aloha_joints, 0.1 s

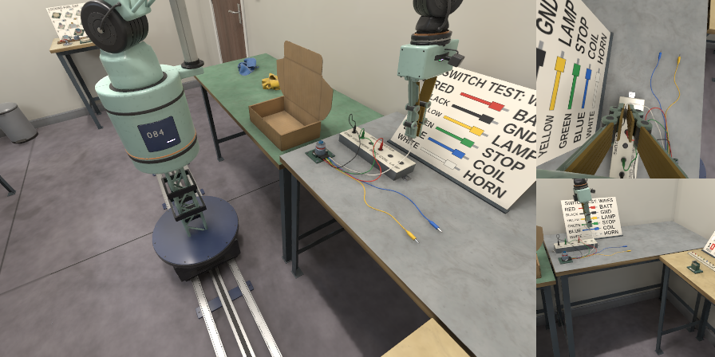R joints -50 53 85 -13 37 -119, 654 686 156, 16 -1 -99, -1 -100 1, 8. Torso joints 272. Base. Camera 1082 -14 613, -68 31 -67, 47 88 -6
[-0.881, 0.921, 1.484, -0.222, 0.653, -2.084, 0.04, 0.272, 0.000, 0.000, 0.000]

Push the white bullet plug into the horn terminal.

[-0.851, 0.934, 1.413, 0.022, 0.816, -2.301, 0.00, 0.272, 0.000, 0.000, 0.000]
